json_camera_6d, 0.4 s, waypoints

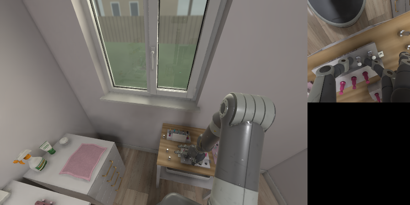R 290 446 810, -10 74 67, -79 -46 39, 31, tips 0 -28 175, 30 116 164, 0 26 178, -30 117 163. Base. Camera 891, 0 -79 -62
{"arm": {"position": [0.290, 0.446, 0.810], "rotation": [-0.599, 0.495, -0.630, -0.795, -0.463, 0.392], "gripper": 0.031, "thumb": [0.000, -0.028, 0.175], "index": [0.030, 0.116, 0.164], "middle": [0.000, 0.026, 0.178], "ring": [-0.030, 0.117, 0.163]}, "base": [0.000, 0.000, 0.000]}

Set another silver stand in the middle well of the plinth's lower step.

{"arm": {"position": [0.285, 0.419, 0.789], "rotation": [-0.599, 0.495, -0.630, -0.795, -0.464, 0.391], "gripper": 0.033, "thumb": [0.000, -0.029, 0.176], "index": [0.030, 0.124, 0.157], "middle": [0.000, 0.026, 0.178], "ring": [-0.030, 0.124, 0.158]}, "base": [0.000, 0.000, 0.000]}
